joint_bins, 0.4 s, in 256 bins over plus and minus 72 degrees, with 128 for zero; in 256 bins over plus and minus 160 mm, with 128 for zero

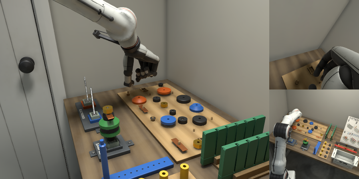R joints 12 25 95 31 36 -57, 736 -34 917, -1 15 -99, 99 16 2, 11, tips 25 43 154, 25 90 156, 9 61 105, -14 57 94, -30 55 84. Torso joints 453. Camera 155 -610 1228, 65 66 -38, 69 -72 -5

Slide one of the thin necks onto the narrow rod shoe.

124 151 92 101 132 158 22 128 128 128 128 128 128 128 128 128 128 128 128 128 128 128 128
